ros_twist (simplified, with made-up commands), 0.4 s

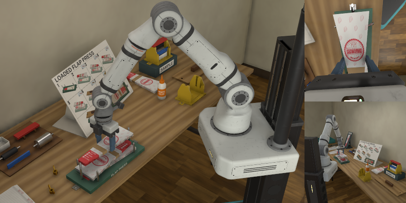R 561 -24 899, 0 0 -100, -68 74 0, 61. Base. Camera 587 1209 1943, -14 -81 -57, -99 17 0

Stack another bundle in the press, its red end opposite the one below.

twist: {linear: {x: -0.003, y: 0.004, z: -0.081}, angular: {x: 0.00, y: 0.00, z: 0.00}}
gripper: {position: 0.084}
cmd_vel: {linear: {x: 0.000, y: 0.000}, angular: {z: 0.000}}
